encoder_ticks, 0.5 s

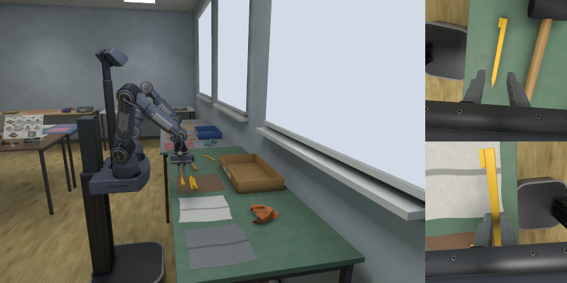R joints 15 12 -1 115 -26 49 -89, 370 -333 172, 0 0 -100, -100 1 0, 11. L joints 10 18 3 120 -30 43 -69, 375 272 142, 1 -1 -100, 99 12 1, 32. Torso joints 594. Base. Camera 312 -1622 688, 17 95 -25, 99 -17 0
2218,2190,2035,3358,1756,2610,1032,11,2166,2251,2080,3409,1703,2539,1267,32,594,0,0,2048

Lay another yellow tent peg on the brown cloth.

2218,2190,2035,3358,1757,2610,1032,0,2166,2292,2081,3415,1674,2509,1244,32,594,0,0,2048
